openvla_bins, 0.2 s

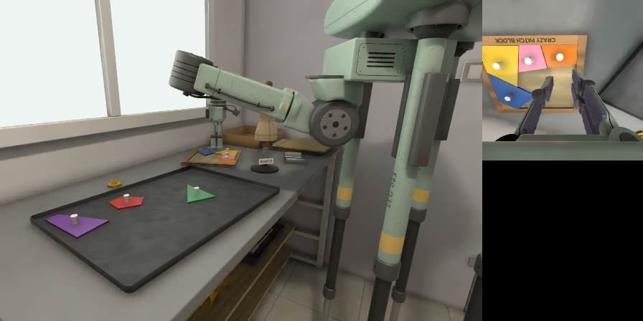R -93 -71 1092, -3 96 28, -12 27 -95, 33. Base. Camera 319, 2 -96 -27

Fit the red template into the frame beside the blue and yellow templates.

111 134 96 128 128 128 69 128 128 128
